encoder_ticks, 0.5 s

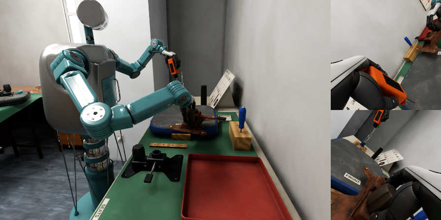R joints 49 43 -37 94 92 -58 -42, 542 -161 183, 14 32 -94, 39 86 35, 49, tips 15 11 124, 24 75 125, 7 74 126. L joints 35 60 9 113 85 -83 -9, 476 352 343, 20 -15 -97, -80 55 -25, 36, tips 15 -22 124, 21 -72 126, 4 -73 125. Torso joints 297. Base. Camera 481 -987 492, -5 95 -32, 100 4 -5
2605,2540,1623,3115,3094,1388,1573,49,15,11,124,24,75,125,7,74,126,2443,2732,2145,3338,3014,1104,1951,36,15,-22,124,21,-72,126,4,-73,125,297,0,0,2048

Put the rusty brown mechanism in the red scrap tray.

2525,2663,1727,3045,3225,1388,1448,34,17,43,118,22,58,121,6,58,120,2440,2733,2148,3340,3015,1104,1951,21,16,-52,114,20,-50,119,5,-65,122,298,0,0,2048
